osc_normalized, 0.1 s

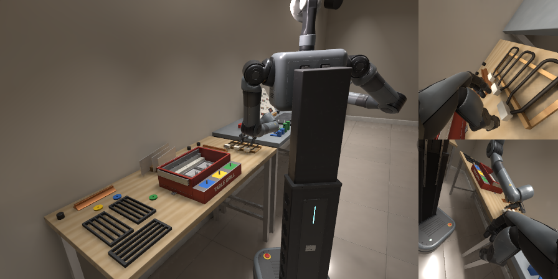R 402 -246 169, 0 1 -100, -8 100 1, 25, tips 17 26 124, 25 68 124, 6 68 124, -13 41 67. L 489 191 82, -16 30 -94, -58 -80 -15, 54, tips 16 -12 124, 27 -82 125, 6 -82 125, -13 -40 66. Base. Camera -1027 431 656, 94 1 -33, -1 -100 -6

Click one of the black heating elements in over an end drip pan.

[0.000, 0.000, 0.000, 0.000, 0.000, 0.000, 0.49, 0.000, 0.000, 0.000, 0.000, 0.000, 0.000, 0.000, 0.000, 0.000, 0.000, 0.000, 0.000, -0.002, 0.000, 0.002, 0.000, 0.000, 0.000, -0.12, 0.000, 0.000, 0.000, 0.000, 0.000, 0.000, 0.000, 0.000, 0.000, 0.000, 0.000, 0.000, 0.000, 0.000, 0.000]
